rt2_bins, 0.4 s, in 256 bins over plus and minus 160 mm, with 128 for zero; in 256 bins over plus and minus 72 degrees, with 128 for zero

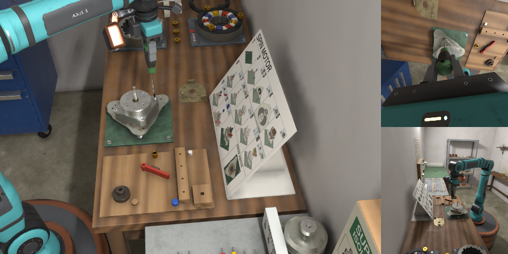R 577 113 1052, 0 0 -100, -2 -100 0, 31. Camera 233 -841 1801, 30 62 -73, 89 -46 -1

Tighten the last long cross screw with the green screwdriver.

0 128 129 122 128 128 109 205
